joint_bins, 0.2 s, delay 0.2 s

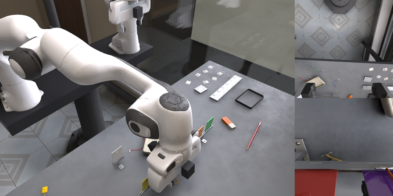R joints 7 70 3 44 -5 58 14, 879 -243 836, 15 -1 -99, 6 100 -1, 50. L joints 32 -15 9 132 3 63 40, 408 50 1094, 0 0 -100, 0 100 0, 80. Camera 1052 -575 1458, -51 57 -65, 75 66 0

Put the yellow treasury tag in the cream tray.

128 130 128 126 128 128 128 160 128 128 128 128 128 128 128 255
